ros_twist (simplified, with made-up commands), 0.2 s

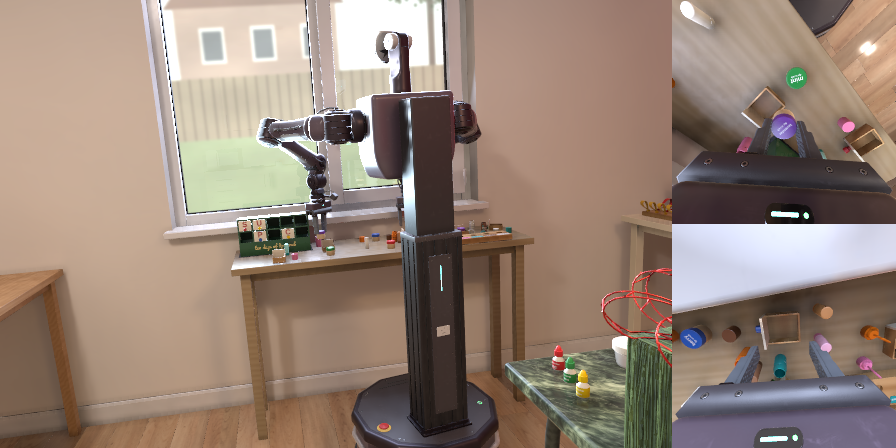R 493 -218 73, 0 0 -100, -26 -97 0, 71. L 477 204 96, -1 0 -100, -51 86 0, 34. Base. Camera -1496 730 481, 94 -28 -17, -30 -95 -7

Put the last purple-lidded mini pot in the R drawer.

right_twist: {linear: {x: 0.000, y: 0.000, z: 0.000}, angular: {x: 0.00, y: 0.00, z: 0.00}}
right_gripper: {position: 0.071}
left_twist: {linear: {x: 0.020, y: -0.083, z: -0.003}, angular: {x: 0.01, y: 0.01, z: -1.70}}
left_gripper: {position: 0.029}
cmd_vel: {linear: {x: 0.000, y: 0.000}, angular: {z: 0.00}}
